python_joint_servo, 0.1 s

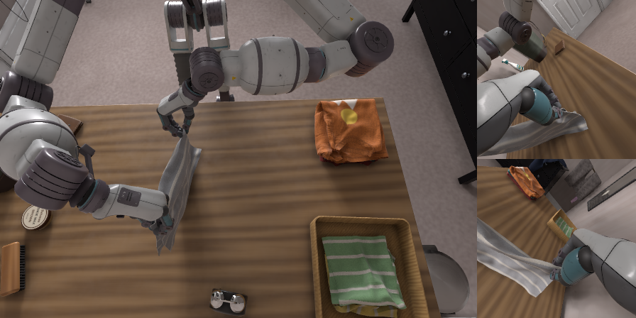R joints 91 26 -52 87 78 -76 -46, 821 2 1010, 27 -1 -96, 1 100 -1, 0, tips 22 44 154, 30 60 154, 7 57 153. L joints 84 49 -71 135 64 -61 -13, 504 11 919, 26 1 -96, 0 100 1, 0, tips 23 -50 153, 27 -69 153, 7 -61 155. Torso joints 444. Base. Camera 938 231 1641, -41 -5 -91, 1 100 -6
right.servo_j([1.596, 0.458, -0.915, 1.518, 1.363, -1.319, -0.799])
right.gripper.move(0.000)
right.move_thumb(0.022, 0.044, 0.154)
right.move_index(0.030, 0.060, 0.154)
right.move_middle(0.007, 0.057, 0.153)
left.servo_j([1.469, 0.858, -1.234, 2.359, 1.110, -1.071, -0.230])
left.gripper.move(0.000)
left.move_thumb(0.023, -0.050, 0.153)
left.move_index(0.027, -0.069, 0.153)
left.move_middle(0.007, -0.061, 0.155)
torso.move(0.444)
base.move(0.000, 0.000, 0.000)

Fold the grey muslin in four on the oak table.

right.servo_j([1.609, 0.437, -0.914, 1.462, 1.365, -1.317, -0.832])
right.move_thumb(0.026, 0.083, 0.136)
right.move_index(0.028, 0.036, 0.142)
right.move_middle(0.007, 0.048, 0.148)
left.servo_j([1.478, 0.849, -1.229, 2.321, 1.133, -1.064, -0.261])
left.move_thumb(0.027, -0.083, 0.137)
left.move_index(0.029, -0.049, 0.144)
left.move_middle(0.007, -0.048, 0.147)
